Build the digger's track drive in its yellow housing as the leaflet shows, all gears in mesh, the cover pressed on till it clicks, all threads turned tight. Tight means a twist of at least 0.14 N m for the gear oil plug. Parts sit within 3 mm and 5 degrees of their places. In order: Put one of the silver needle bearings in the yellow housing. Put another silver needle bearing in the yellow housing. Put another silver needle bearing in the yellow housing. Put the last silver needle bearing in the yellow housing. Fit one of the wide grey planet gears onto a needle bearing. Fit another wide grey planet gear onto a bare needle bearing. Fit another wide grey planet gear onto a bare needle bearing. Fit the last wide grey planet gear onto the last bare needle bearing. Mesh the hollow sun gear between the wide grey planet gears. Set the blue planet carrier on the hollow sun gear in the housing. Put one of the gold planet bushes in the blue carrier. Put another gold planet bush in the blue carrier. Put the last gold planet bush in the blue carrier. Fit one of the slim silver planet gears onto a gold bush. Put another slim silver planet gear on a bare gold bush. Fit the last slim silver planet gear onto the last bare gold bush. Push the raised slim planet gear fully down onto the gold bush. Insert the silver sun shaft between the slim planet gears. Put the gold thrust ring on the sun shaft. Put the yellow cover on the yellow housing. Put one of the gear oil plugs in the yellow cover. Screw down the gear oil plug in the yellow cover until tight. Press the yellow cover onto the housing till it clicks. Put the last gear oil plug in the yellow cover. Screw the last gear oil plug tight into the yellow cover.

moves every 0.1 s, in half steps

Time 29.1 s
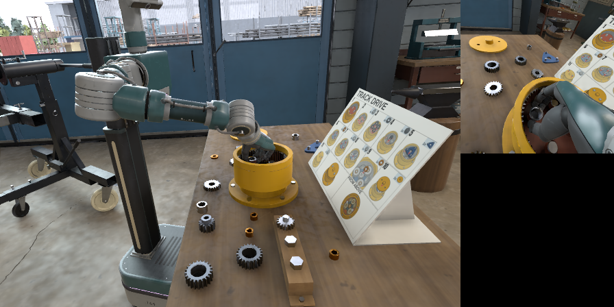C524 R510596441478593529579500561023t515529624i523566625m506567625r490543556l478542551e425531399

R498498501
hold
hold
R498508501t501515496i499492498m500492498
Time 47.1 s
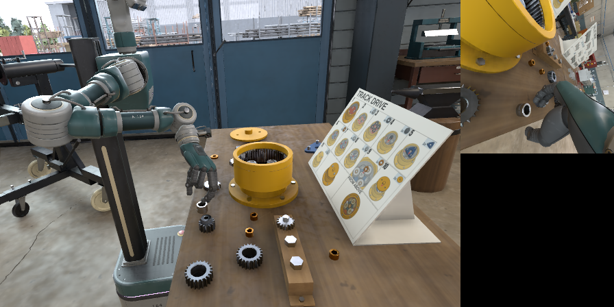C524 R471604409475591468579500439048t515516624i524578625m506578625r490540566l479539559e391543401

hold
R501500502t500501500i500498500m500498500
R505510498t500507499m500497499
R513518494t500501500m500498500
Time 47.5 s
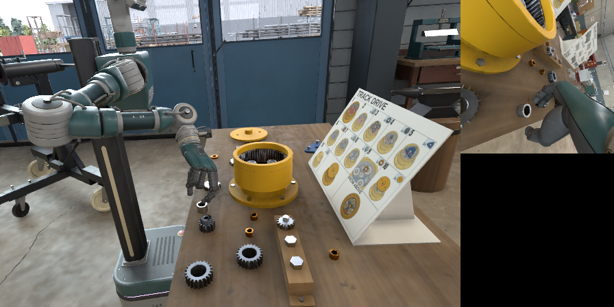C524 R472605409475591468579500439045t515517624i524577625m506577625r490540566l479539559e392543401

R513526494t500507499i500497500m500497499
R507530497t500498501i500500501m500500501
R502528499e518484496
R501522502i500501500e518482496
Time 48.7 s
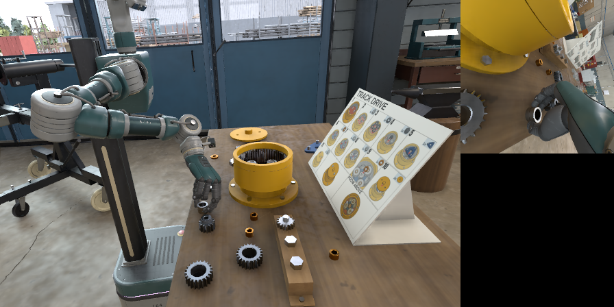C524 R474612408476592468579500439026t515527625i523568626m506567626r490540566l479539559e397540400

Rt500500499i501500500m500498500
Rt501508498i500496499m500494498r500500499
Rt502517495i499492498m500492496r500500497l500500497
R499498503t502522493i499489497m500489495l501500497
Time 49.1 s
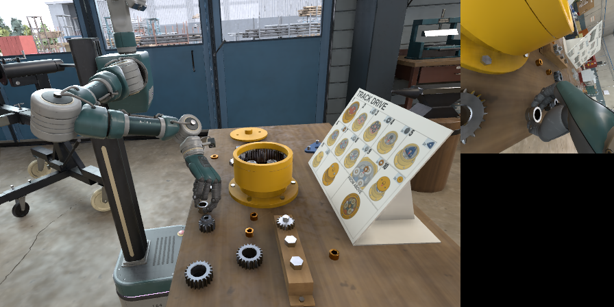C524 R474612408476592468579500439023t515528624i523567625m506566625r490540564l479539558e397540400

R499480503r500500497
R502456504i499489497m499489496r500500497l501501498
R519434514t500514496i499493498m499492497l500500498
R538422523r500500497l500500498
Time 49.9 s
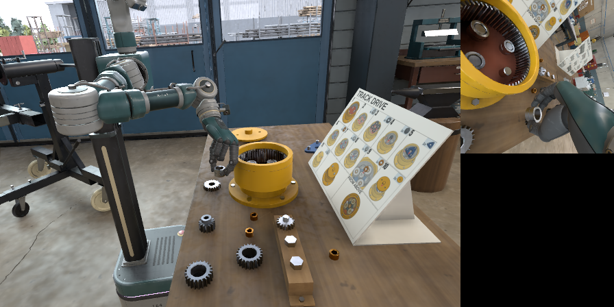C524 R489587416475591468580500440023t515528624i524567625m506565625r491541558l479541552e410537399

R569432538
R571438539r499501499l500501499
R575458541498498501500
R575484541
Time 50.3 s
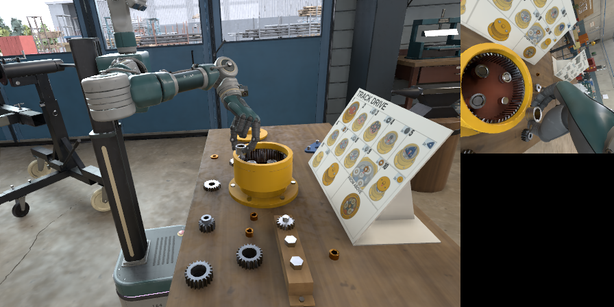C524 R505576424475591467580500441023t515528624i524567625m506565625r490541557l478542551e429531401

R553530531r500501499
R527566517e532496512
R507572506t501516496i499492498m500491497r500501499e513502505
R501556502t501518495i499490498r500501499e504506500
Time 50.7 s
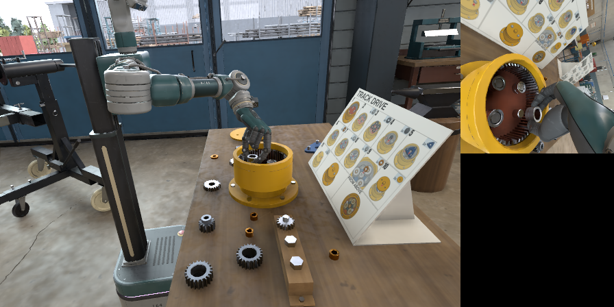C524 R511588427475591467580501441023t515528624i524567625m506565625r490542556l478542551e439530405

R498530501t501520494i499489497m500489496e500506500
Rt501517495i499491498m500491497
R499498503t500514496i499493498m500493497
hold
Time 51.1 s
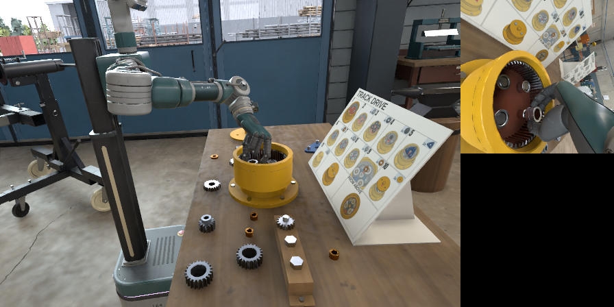C524 R511591427475591467581501441023t515528624i524566625m507565625r490543556l478542551e439530405

R496500502
R496506502501500497500
R496512502503500497500
R496514502503500497500
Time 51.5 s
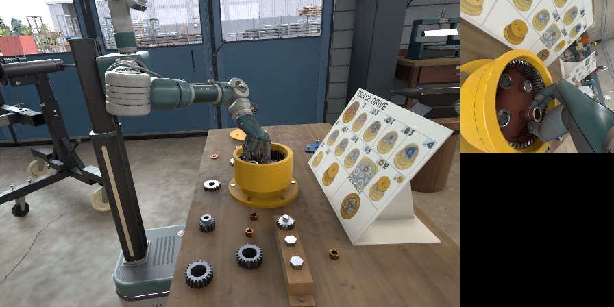C524 R511593427477592468581500441023t515528624i524566625m507566625r490543556l478542551e439531405

R498514501
R498512501
R499512503
Rt502515496i498492498m499492498
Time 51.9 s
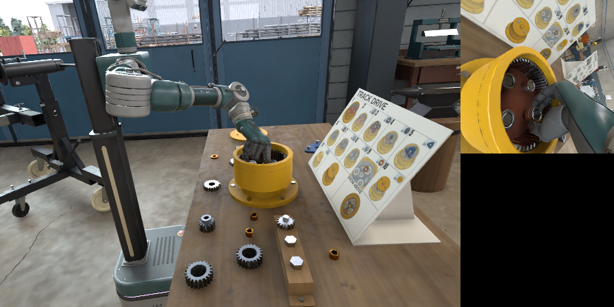C524 R511596427477592469581500441023t514528624i524566625m507566625r490543556l478542551e439531404

R497502503t503517495i498491497m499490497
Rt503519494i498490497
Rt503517495i499491497
R497500503t503520494i499489497m500489496
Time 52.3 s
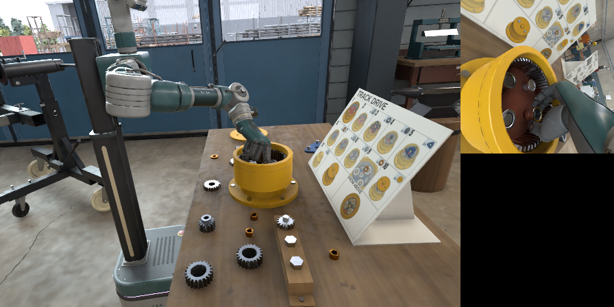C524 R511596427477592469581500441023t515528624i524567625m506566625r490543556l478542551e439531404

R497508503
R497514503t502515496i499492498m500492497
R497512503t501505499i499497499m500497499
Rt500499500i500501500m500501500
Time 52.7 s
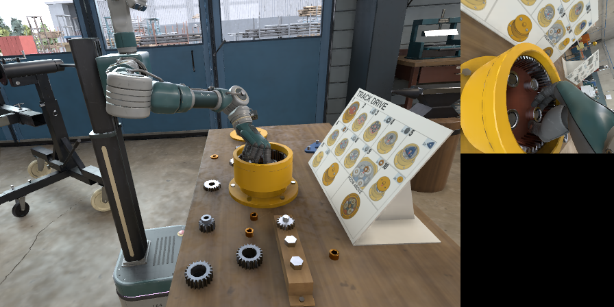C524 R510598427477592469580500441024t515528624i524567625m506566626r490543556l478542551e439532405

Rt500499500i500501500m500501500
Rt500498500i500502500m500502500
R499498503t500498500i500502500m500502500
Rt500496500i500504500m500503500
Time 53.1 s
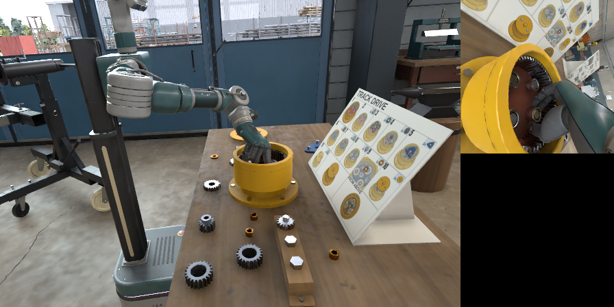C524 R511598427477592469581500441029t514526624i524570625m506569626r490543556l478542551e439532405

Ri500503500m500503499
Ri500501500r500499501l500499501
Rt500498500r500499502l500500503
Rr500498506l500499503
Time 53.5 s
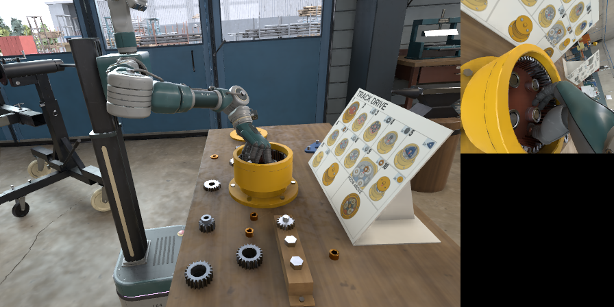C524 R511598427477592469581500441034t514523624i524572625m506572625r490542557l478541553e439532405

Rr500499504l501498506
Rt501499500r500498504
Rr500498503l500500503
R499494503r500499503l500500502
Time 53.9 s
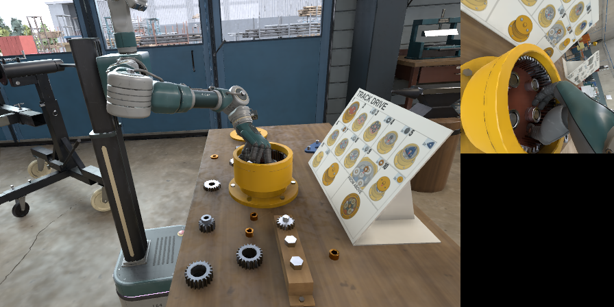C524 R511598427477592469581500441035t515521624i524572625m506572625r490539563l478540558e439532405

R497472503
R497446503t500497500i500504500m500503500r500500502
R496420502t500491500i500509500m500509500r500500502l501500501
R495406504502498499500t500486500i500514500m500514500r500501501
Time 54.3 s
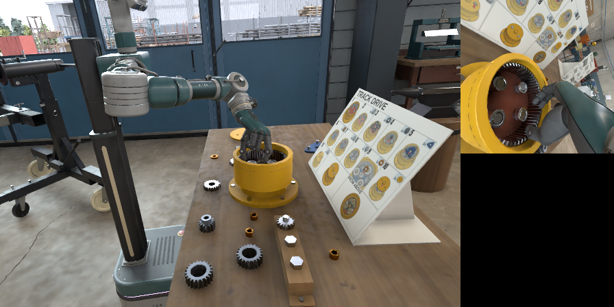C524 R511586427477592469581500441046t515516624i524577625m506578625r490539565l479539559e437531404

R494402522507488497500t500485500i500515500m500515500r500501501
R492414543512478493500i500510500
R489444566516472491500
R489478584518470490500
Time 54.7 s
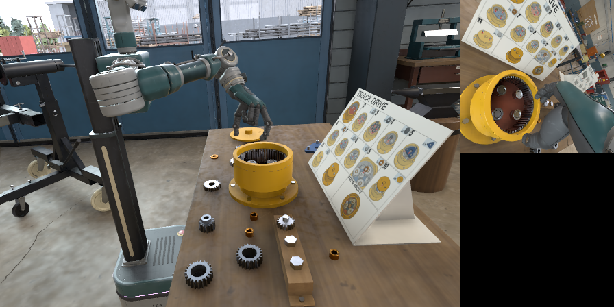C524 R510571438487596475589500454071t515504624i524590625m506590625r490540566l479539560e434529403

R490504592520470491500
R491518589520470491500
R490524583521470493500
R489528579522470495500
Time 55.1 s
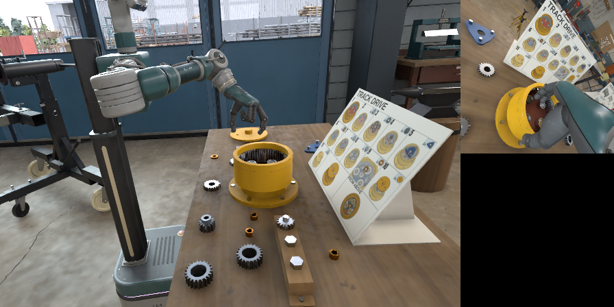C524 R508575456496599487597500475071t515504624i524590625m506590625r490540566l479539560e434530403

R490532577522470495500e491502500
R493534575522472495500e495500498
R493536573523472497500e497502499
R493540573523470499500
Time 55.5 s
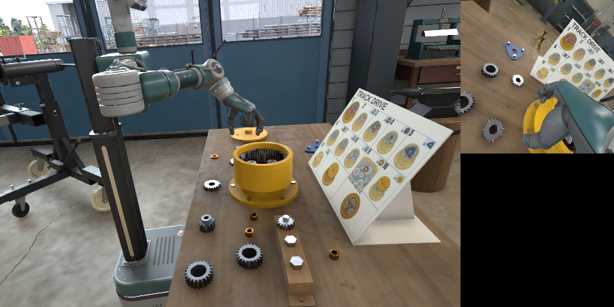C524 R507582472500600502600500496071t515504624i524590625m506590625r490540566l479539560e434530403

R493542573523470499500
R495544574522470501500
R496546576522470501500
R496548576523470503500
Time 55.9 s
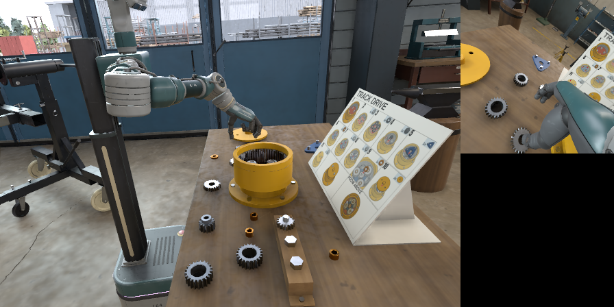C524 R505592488497598517598500518071t515504624i524590625m506590625r490540566l479539560e439531404

R494554577521470504500
R496556576519472505500
R498550564517478504500e546506521
R497540547512484503500e536504517
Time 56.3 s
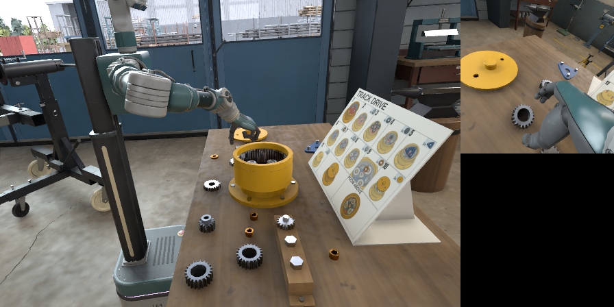C524 R504602503489595529593500536071t515504624i524590625m506590625r490540566l479539560e448533409

R497522523e517502510
R497508508
R498500501
hold
hold
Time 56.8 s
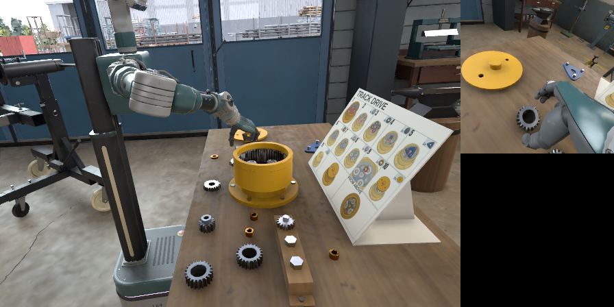C524 R504604505488595530593500538071t515504624i524590625m506590625r490540566l479539560e451533410

hold
R499500503
hold
hold
R498500501
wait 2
R497518508500506500500t500502500i500498500m500498500
R497536512500512500500
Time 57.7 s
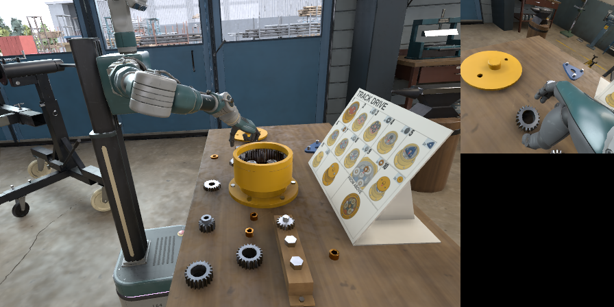C524 R504605505488595530593500536071t515504624i524589625m506590625r490540566l479539560e451534411

R496544511499510498500
R497536503499504498500
R496520502
hold
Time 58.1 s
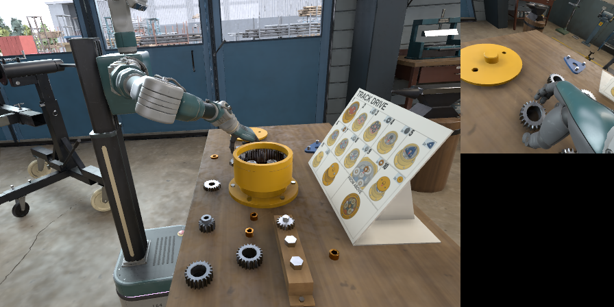C524 R504613506490595531595500532068t515505624i524588625m506588625r490540566l479539560e453538412

hold
Rt500504500i500497500m500497501
Rt500509500i500492500m500492500
Rt500513500i500488500m500488500
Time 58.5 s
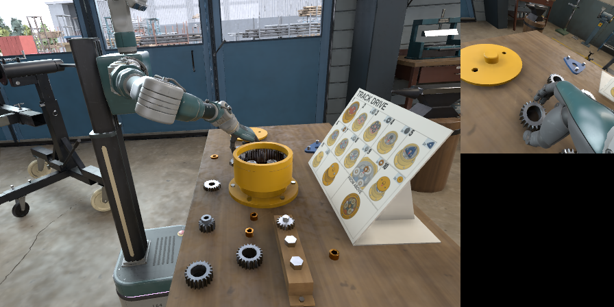C524 R504612506490595531595500532058t515511624i524583625m506585625r490540566l479539560e453538412

Rt500512500i500488500m500488500
Rt500499500i500490500m500488500
Rt501518498i499491499m500494499r500500499l500500499
Rt504539489i498483496m500486495r500500497l500500497
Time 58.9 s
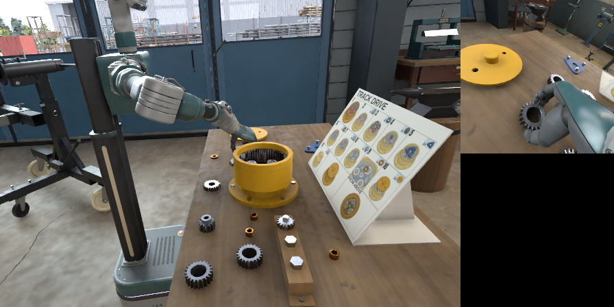C524 R504613506490595531595500532049t515513624i524576626m506577625r490540565l479540559e453538412

Rt506556477i497477493m499480492
R498496501t506552478i497475493r500500497
R499476498500498500500t506552477i497470491m499475491r500500497l501500498
R501450488500496500500m500473490l501501498
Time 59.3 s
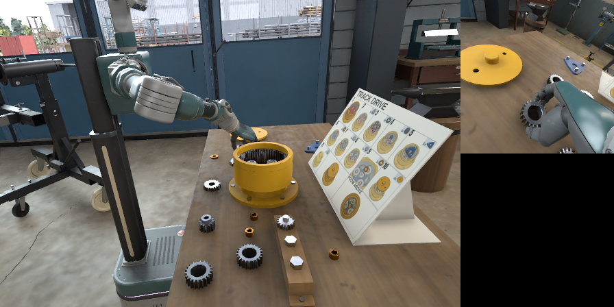C524 R504610506489595531594500533045t514518624i525577625m506578625r490540562l479540556e453537412

R502428464500492500500r500500497l501501498
R502422440500486500500t507547481i496473493m499476492r500500497l500500498
R504424424501484502500t507541485i496476494m499479493l500500498
R507428416501482502500t508544483i496475493m499477492r500501497l500500498
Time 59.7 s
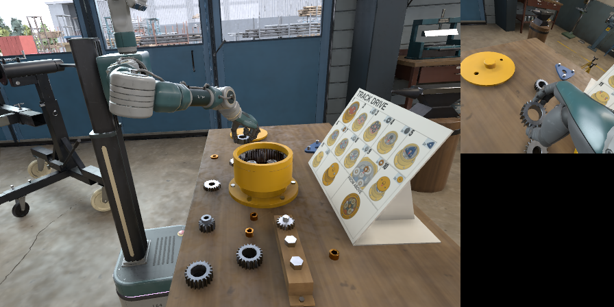C524 R505595492487595529591500541045t514517624i525577625m506578625r491540559l479540553e440532405

R507436412500480500500t508547481i496473493m500476492l500501498
R507442407500480500500
R508446405502480499500r499501499l500501499
R509448402502480499500
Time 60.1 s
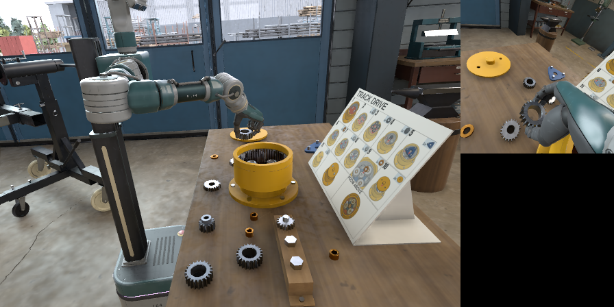C524 R508583472484595527585500553045t516517624i524578625m506577625r490541557l479541552e427533401

R509454400500480500500
R508460398500482500500t505546482i497473493m500477492r500502499
R510470398499484498500
R509484402499486498500
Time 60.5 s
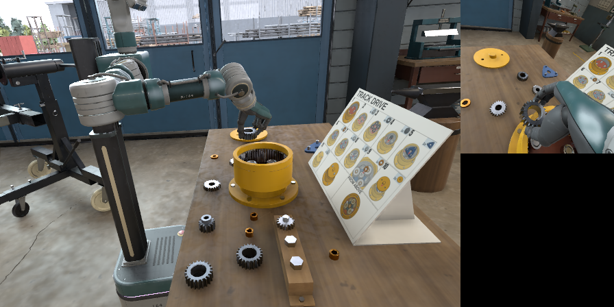C524 R510577450481595525578499562045t516517624i524577625m506577625r490543556l478542551e423533400

R506508430498488501500
R503528462498492501500
R501526487
Rt505545482i497474493m500478492
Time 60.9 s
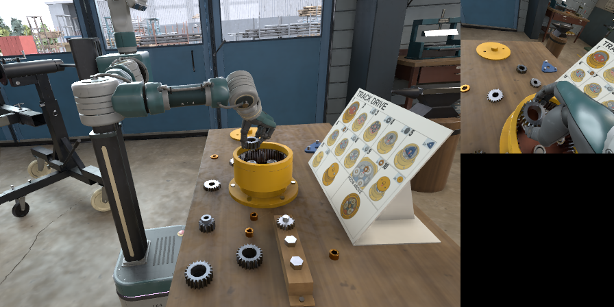C524 R511581442480595523575500566045t515517624i524577625m506577625r490543556l478542551e423533400

hold
hold
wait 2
R497496503
hold
